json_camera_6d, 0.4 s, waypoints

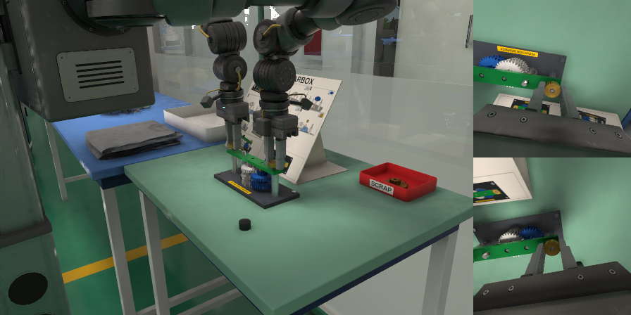R 93 11 915, 4 94 33, 58 25 -78, 28. L -8 -40 1068, 5 94 34, -47 -28 84, 28. Base. Camera 1220, -5 -94 -33
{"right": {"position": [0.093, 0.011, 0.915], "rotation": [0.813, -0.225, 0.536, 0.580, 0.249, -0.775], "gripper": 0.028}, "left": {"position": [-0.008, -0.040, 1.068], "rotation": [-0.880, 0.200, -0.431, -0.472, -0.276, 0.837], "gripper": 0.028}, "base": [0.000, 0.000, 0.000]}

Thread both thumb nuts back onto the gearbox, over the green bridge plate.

{"right": {"position": [0.093, 0.012, 0.915], "rotation": [0.933, 0.078, -0.350, -0.356, 0.321, -0.878], "gripper": 0.000}, "left": {"position": [-0.008, -0.039, 1.067], "rotation": [-0.880, -0.116, 0.460, 0.472, -0.316, 0.823], "gripper": 0.000}, "base": [0.000, 0.000, 0.000]}
